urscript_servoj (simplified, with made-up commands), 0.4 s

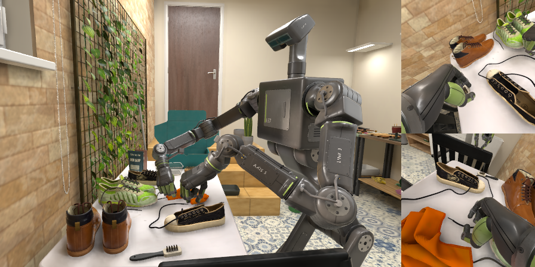R joints 47 45 -64 66 109 -72 -65, 438 -236 38, -33 8 -94, 23 97 1, 7, tips 18 31 106, 18 63 108, 6 43 74, -10 40 66, -21 39 59. L joints 23 27 -34 119 29 -81 40, 443 80 152, -6 -25 -97, -98 21 1, 6, tips 15 -32 124, 16 -61 126, 6 -44 75, -10 -40 66, -21 -39 60. Torso joints 452. Base. Camera 643 811 467, -29 -95 -13, -96 29 2
right: servoj([0.8192, 0.7777, -1.1211, 1.1562, 1.9032, -1.2494, -1.1400])
right: rq_move(235)
right: set_thumb([0.018, 0.031, 0.106])
right: set_index([0.018, 0.063, 0.108])
right: set_middle([0.006, 0.043, 0.074])
right: set_ring([-0.010, 0.040, 0.066])
right: set_little([-0.021, 0.039, 0.059])
left: servoj([0.4036, 0.4767, -0.5970, 2.0843, 0.5069, -1.4123, 0.6904])
left: rq_move(240)
left: set_thumb([0.015, -0.032, 0.124])
left: set_index([0.016, -0.061, 0.126])
left: set_middle([0.006, -0.044, 0.075])
left: set_ring([-0.010, -0.040, 0.066])
left: set_little([-0.021, -0.039, 0.060])
set_torso([0.452])
set_base([0.000, 0.000, 0.0000])

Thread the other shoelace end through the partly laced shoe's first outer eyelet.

right: servoj([0.8179, 0.7800, -1.1220, 1.1593, 1.9001, -1.2457, -1.1348])
right: rq_move(234)
right: set_index([0.018, 0.064, 0.107])
right: set_middle([0.006, 0.044, 0.075])
right: set_little([-0.022, 0.039, 0.059])
left: servoj([0.4035, 0.4768, -0.5964, 2.0828, 0.5084, -1.4111, 0.6895])
left: set_index([0.015, -0.061, 0.126])
left: set_ring([-0.010, -0.040, 0.067])
set_base([0.000, 0.000, 0.0003])
